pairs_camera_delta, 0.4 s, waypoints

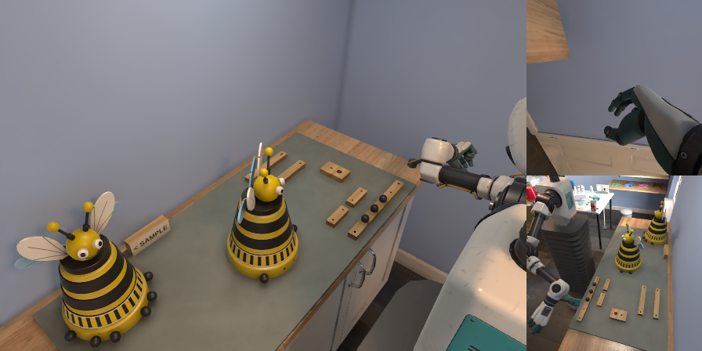R 687 -23 1314, 72 62 32, 34 -71 62, 28, tips 15 25 125, 24 68 125, 6 68 125, -10 40 66, -21 39 59. Base. Camera 928, -1 -77 -63

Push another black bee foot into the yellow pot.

position x=+1 y=+0 z=+3 thumb thumb_x=+0 thumb_y=-1 thumb_z=+0 index index_x=+0 index_y=-1 index_z=+0 middle middle_x=+0 middle_y=-1 middle_z=+0 ring ring_x=+0 ring_y=+0 ring_z=+0 little little_x=+0 little_y=+0 little_z=+0 | base forward=-3 left=+11 turn_left=+1.2
